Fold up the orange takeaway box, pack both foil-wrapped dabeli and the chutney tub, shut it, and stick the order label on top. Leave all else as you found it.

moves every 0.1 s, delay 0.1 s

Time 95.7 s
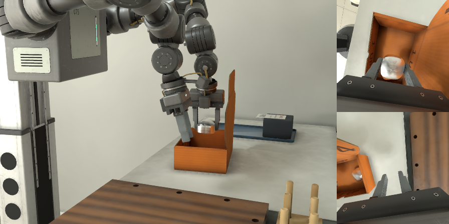C512 R513574493525597494475500403031e480476448 L532581551504598517597500475057e521481591

hold
L500506500
L500516501
L500527501
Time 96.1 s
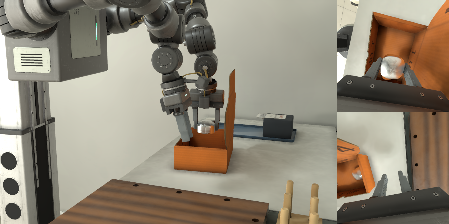C512 R513574493525597494475500403031e480476448 L532583551504599517597500475057e521483591

L501534501
L500534500
L499528500
L499519500
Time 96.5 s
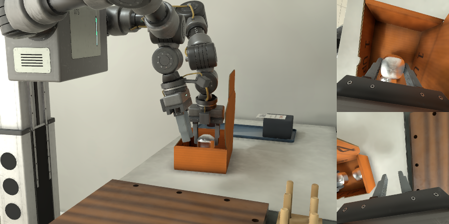C512 R513574493525597494475500403031e480476448 L532597552504598517597501475057e521494589

L500513500
L500509500
L500507500
L500504500
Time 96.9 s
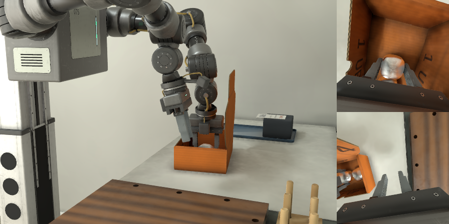C512 R513574493525597494475500403031e480476448 L532602552504599517597500475057e520497588

hold
hold
hold
L500500500500500500516
hold
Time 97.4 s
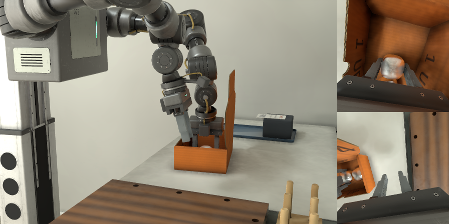C512 R513574493525597494475500403031e480476448 L532603552504599517597500475057e520498588

hold
hold
hold
L500499500
L500490500
